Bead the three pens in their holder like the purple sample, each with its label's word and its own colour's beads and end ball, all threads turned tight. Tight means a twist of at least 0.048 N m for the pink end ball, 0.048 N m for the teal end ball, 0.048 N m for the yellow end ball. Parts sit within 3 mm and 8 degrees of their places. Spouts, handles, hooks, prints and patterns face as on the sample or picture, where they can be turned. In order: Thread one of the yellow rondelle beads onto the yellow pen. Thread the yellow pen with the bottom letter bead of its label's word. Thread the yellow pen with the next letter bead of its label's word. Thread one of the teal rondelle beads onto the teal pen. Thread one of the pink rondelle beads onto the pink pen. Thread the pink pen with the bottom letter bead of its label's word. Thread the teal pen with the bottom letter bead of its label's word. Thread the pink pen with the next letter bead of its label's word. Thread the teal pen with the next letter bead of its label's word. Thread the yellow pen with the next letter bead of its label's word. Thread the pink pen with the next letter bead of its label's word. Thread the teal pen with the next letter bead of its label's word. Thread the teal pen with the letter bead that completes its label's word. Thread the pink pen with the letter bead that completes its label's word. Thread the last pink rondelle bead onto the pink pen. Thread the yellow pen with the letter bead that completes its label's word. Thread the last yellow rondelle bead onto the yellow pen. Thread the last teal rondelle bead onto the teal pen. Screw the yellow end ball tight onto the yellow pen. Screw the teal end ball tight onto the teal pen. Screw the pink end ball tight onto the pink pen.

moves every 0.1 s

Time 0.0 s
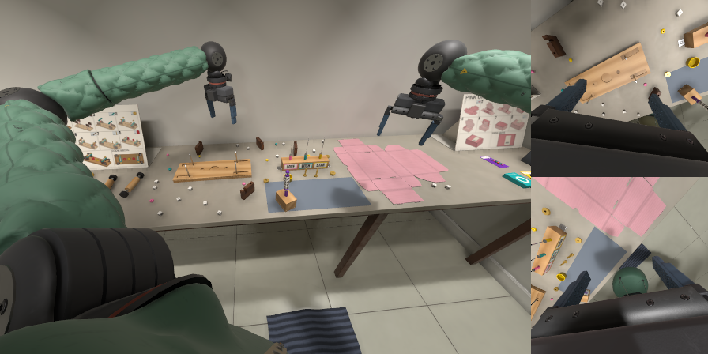C541 R613575382500600500583500445110e667534268 L457578430500600500583500445110e356542356 E534540

R500499498 L500498498
R500497498 L500496498
R500492499e496496506 L500491499e504491505
R500485499e497489506 L500485499e505483504
R500478498e497484506 L501479498e505477504
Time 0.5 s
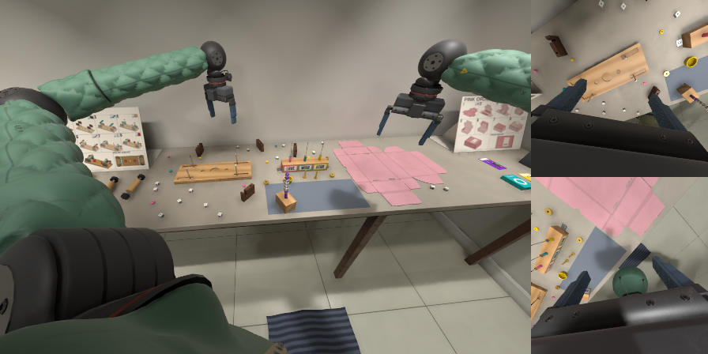C541 R613575382500600500583500445110e667535267 L457578430500600500583500445110e356543356 E534540

R500474498e496482506 L501474498e505476505
R501473498e496481507 L500473498e505476505
R501477498e496482506 L500477498e504477505
R500478499e496482506 L500477499e505476505
R500480499e496484507 L500478499e505477505
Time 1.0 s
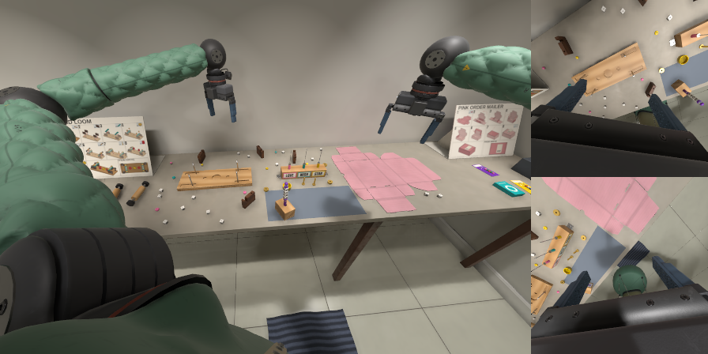C541 R613573382500600500583500445110e667534267 L457576430500600500583500445110e356543356 E534540

R500478498e497483506 L500478498e505476504
R500479498e497483506 L500479498e505476504
R500478498e496483507 L500478498e505477505
R500478498e496482507 L501477498e505477505
R500478499e496482507 L501477498e505476505
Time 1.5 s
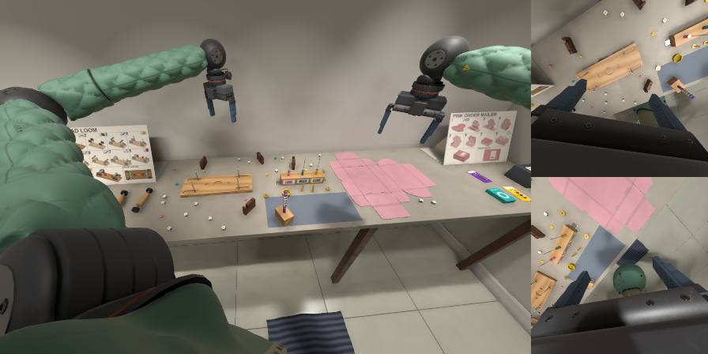C541 R613573381500600500583500445110e667535267 L457576429500600500583500445110e356543356 E534540

R500478499e496482507 L500477498e505475505
R501478498e496482506 L500478498e504476505
R501480498e497483506 L500479499e505476505
R500485498e497486506 L500484498e505477504
R500492498e497493507 L500491498e505485504
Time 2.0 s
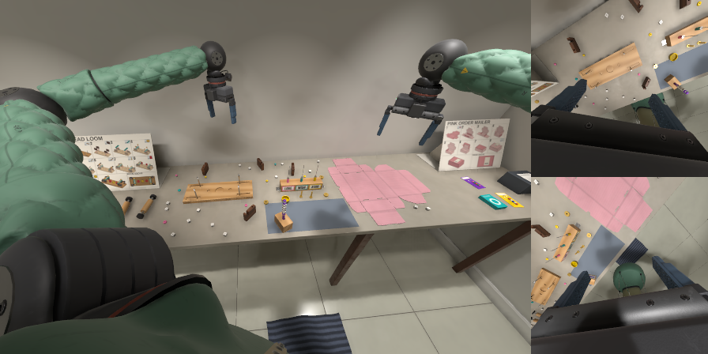C541 R613575381500600500583500445110e667535267 L457578429500600500583500445110e356543356 E534540

hold
hold
hold
hold
hold
B501500503
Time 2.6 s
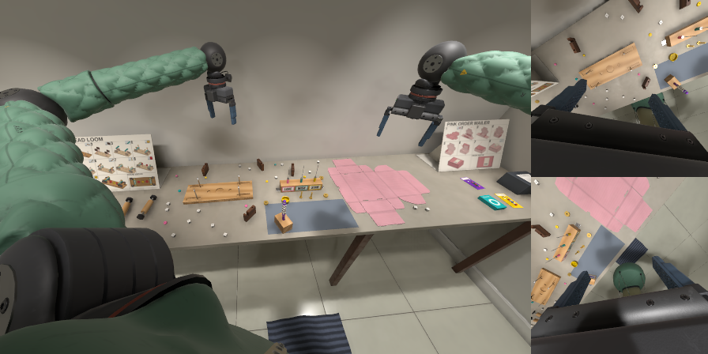C541 R613575381500600500583500445110e667535267 L457579429500600500583500445110e356543355 E534540

L501498498 B504501512
B509501525
B513502536
B516503547
B519504556
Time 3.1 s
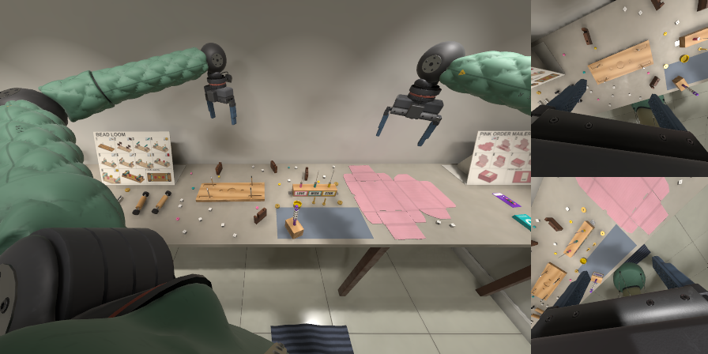C541 R613575382500600500583500445110e666535268 L457579430500600500583500445110e355543356 E534540

B522504564
B524505571
B525505574
B526505575
B526506575
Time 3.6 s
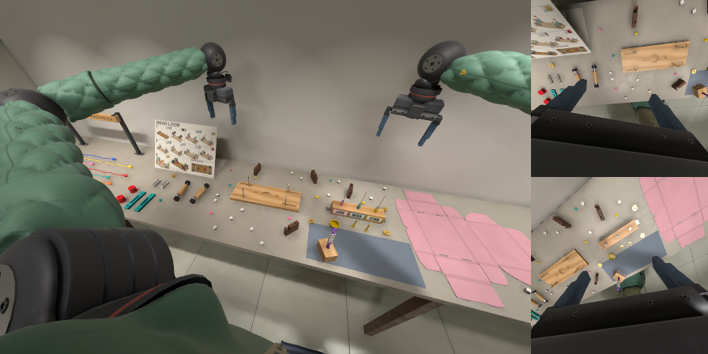C541 R613575381500600500583500445110e667534267 L457579429500600500583500445110e355543355 E534540

B525506573
B523505569
B520504559
B518504553
B514503542
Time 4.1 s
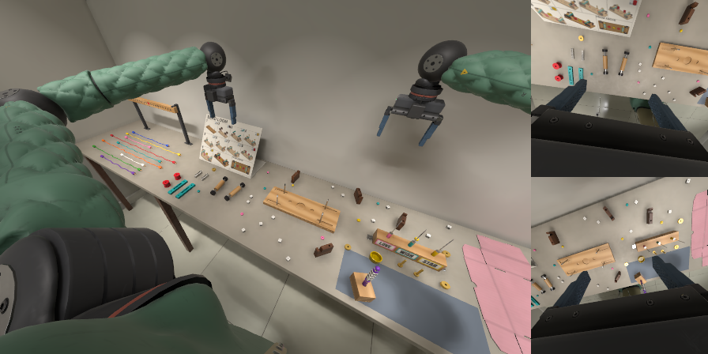C542 R613575381500600499583500445110e668534266 L457579429500600500583500445110e356543354 E534540

B510502531
B506501518
hold
hold
hold
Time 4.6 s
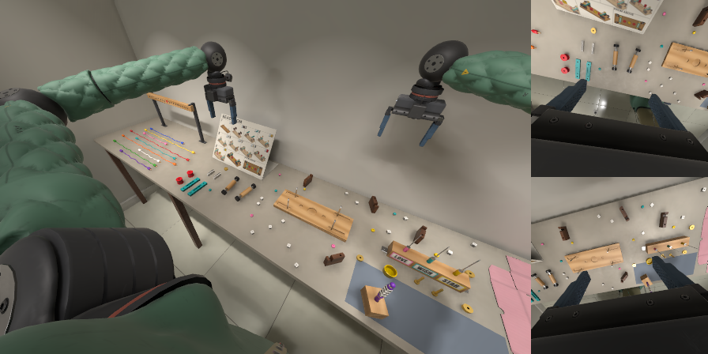C541 R613575381500600500583500445110e668534266 L458578429500600500583500445110e356543355 E534540

E489502
E464506
E431512
E399517
E377520
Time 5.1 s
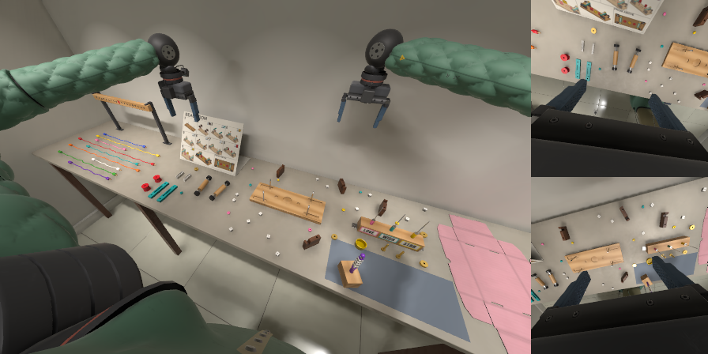C544 R573574404500600500594500466110e653534306 L410578413500600500594500466110e330542317 E520543

E370521
E378520
E400517
E435511
hold
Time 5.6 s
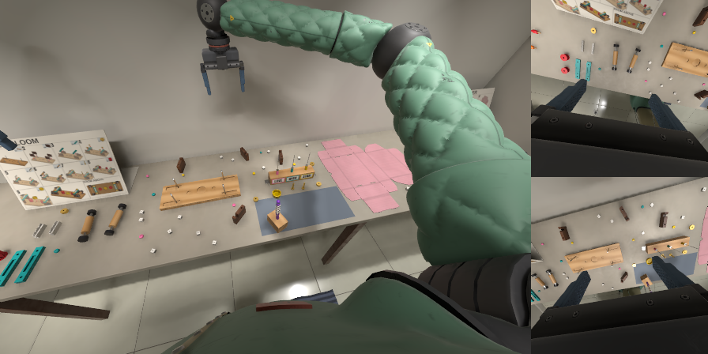C549 R461572414500600500597500525110e583532379 L322576330500600500597500525110e310540205 E485548

hold
hold
hold
hold
hold
R504507500502500501496 L507505499502503501496
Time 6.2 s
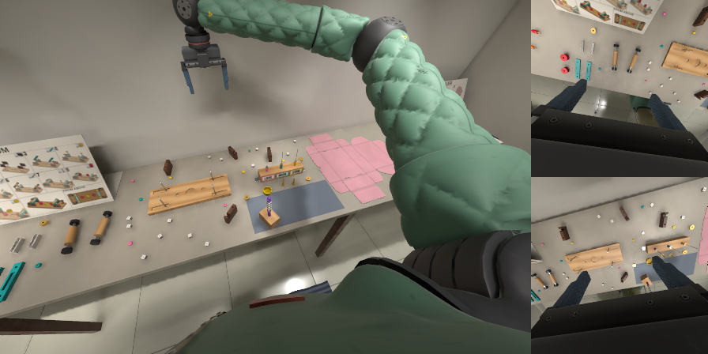C550 R453572412500600500595500530110e576531383 L318575322500600500595500530110e311540196 E483549

R507517502504500501486 L513513499504506501489
R510529505507500502500 L519521499505509501500
R512537507509500503490 L524526501507512502489
R514544508510500503500 L528531501508514501500
R515545508510500504489 L529533500509515501492
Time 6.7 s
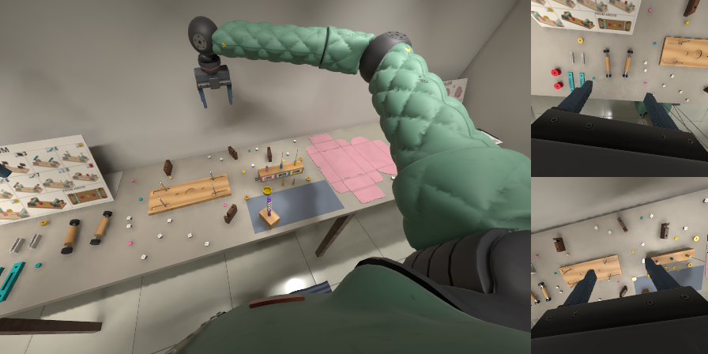C550 R457589416496599513595499530086e584539383 L328589322499599511599500511091e311545191 E483549

R514546508511500504500 L529535500509515500500
R514546508511500504490 L530534500509515499491
R514544508511500503500e513521498 L530533500509515499500
R515546508511500503490e512522498 L530534500509515499492
R515546508511500504500e512525497 L531534500509515498500e500503502
